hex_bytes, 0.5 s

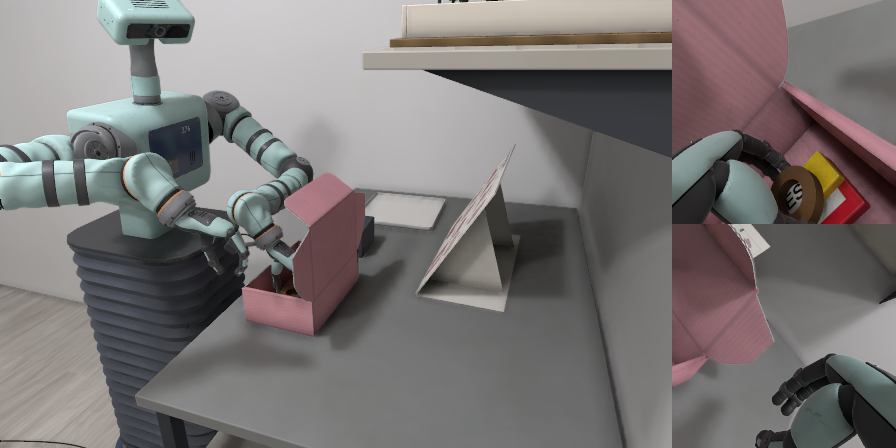R -194 377 722, 17 98 -4, 95 -17 -25, 26, tips 13 20 104, 18 59 106, 4 58 106. L -113 535 898, 0 100 1, -92 0 40, 47, tips 12 -9 105, 18 -68 105, 4 -68 105. Base. Camera 578, -1 39 92, 100 3 0

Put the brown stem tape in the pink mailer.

800800800800800800AEA8008008008008008008008008008008058108008008005767EC90481A80C73981080279080C800800800
